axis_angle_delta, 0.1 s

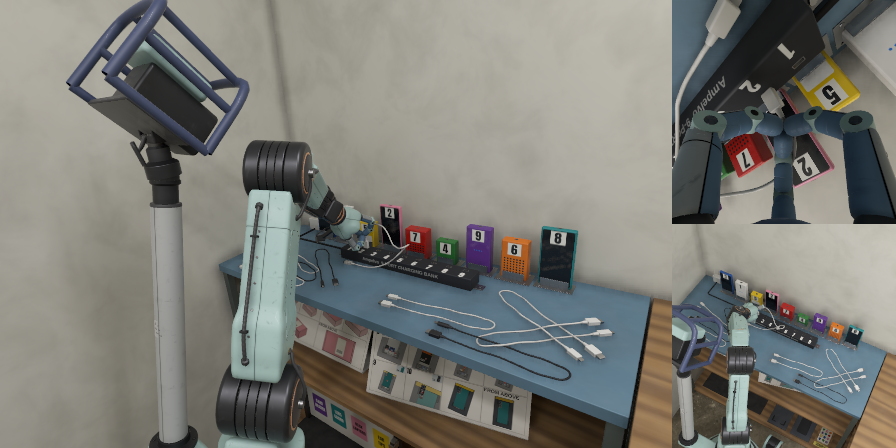R 563 226 76, 74 1 -68, 64 30 71, 3, tips 0 -10 131, 8 4 131, -8 4 131. Base. Camera -293 -459 527, 69 64 -34, 65 -75 -11

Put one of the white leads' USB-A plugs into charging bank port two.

position: -1.1 0.0 0.6; rotation: -0.76 -0.07 0.64 15.3; gripper: 1.4; thumb: 0.0 -0.6 0.2; index: 0.5 0.3 0.2; middle: -0.5 0.4 0.2
base: 0.0 0.0 0.0
